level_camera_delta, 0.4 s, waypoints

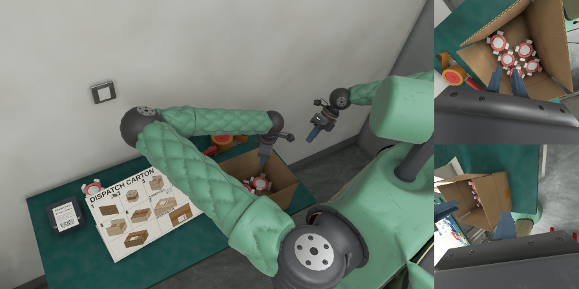R 443 1105 1004, -43 86 -27, 73 50 46, 0. L 239 1116 900, 0 100 1, -23 1 -97, 22. Base. Camera 1375, 4 75 65, 100 -5 0

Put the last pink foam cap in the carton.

R499501499 L384424495499456499503 B500500500
